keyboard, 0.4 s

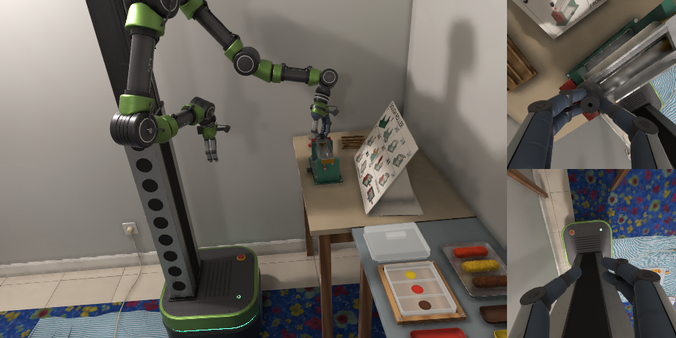R -246 697 1348, -1 100 -4, -2 -4 -100, 28, tips 0 -24 146, 12 22 147, -12 22 147. L 208 719 1477, 2 100 0, -69 1 -73, 16, tips 0 17 145, 12 -16 146, -12 -16 146. Base. Camera 1659, -6 50 86, 99 12 0

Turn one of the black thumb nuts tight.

L> f1 w1 i1 e44 x15
